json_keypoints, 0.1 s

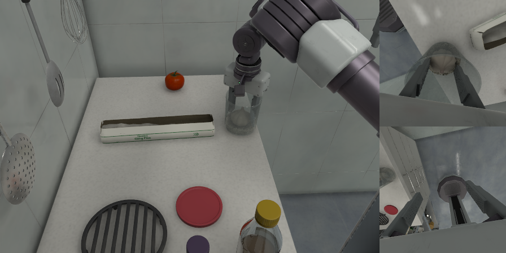R 510 54 275, 0 0 -100, 0 -100 0, 104. L 567 385 48, 0 -1 -100, 68 74 0, 55. Camera -95 617 594, 75 -10 -65, -13 -99 0
{"right": {"points": [510.5, 54.2, 395.5, 510.2, 115.8, 275.3, 510.3, -8.2, 275.7]}, "left": {"points": [566.8, 385.4, 168.0, 592.3, 412.1, 47.8, 541.7, 357.0, 48.1]}}

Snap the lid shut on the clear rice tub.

{"right": {"points": [510.5, 54.0, 395.4, 510.4, 115.8, 275.4, 510.5, -8.2, 275.5]}, "left": {"points": [567.3, 385.5, 172.8, 592.8, 412.4, 52.8, 542.2, 357.3, 52.9]}}
